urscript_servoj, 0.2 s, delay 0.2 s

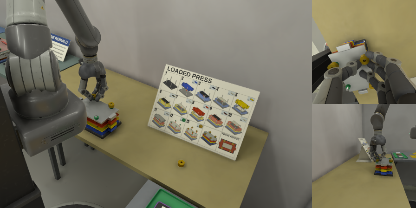R joints -65 34 -30 132 31 28 2, 368 226 117, 0 -4 -100, 100 -9 0, 13, tips 0 -18 175, 30 12 178, 0 18 177, -30 -3 172. Torso joints 855. Base. Camera -145 -646 794, 60 55 -58, 71 -70 7
servoj([-1.1357, 0.6013, -0.5237, 2.2963, 0.5419, 0.4882, 0.0284])
rq_move(234)
set_thumb([0.000, -0.018, 0.175])
set_index([0.030, 0.012, 0.178])
set_middle([0.000, 0.018, 0.177])
set_ring([-0.030, -0.003, 0.172])
set_torso([0.855])
set_base([0.000, 0.000, 0.0000])

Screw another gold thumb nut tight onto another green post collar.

servoj([-1.3194, 0.6812, -0.7345, 2.2950, 0.7734, 0.6439, 0.6183])
rq_move(255)
set_thumb([0.000, 0.006, 0.163])
set_index([0.030, -0.005, 0.171])
set_middle([0.000, 0.003, 0.172])
set_base([0.000, 0.000, -0.0001])
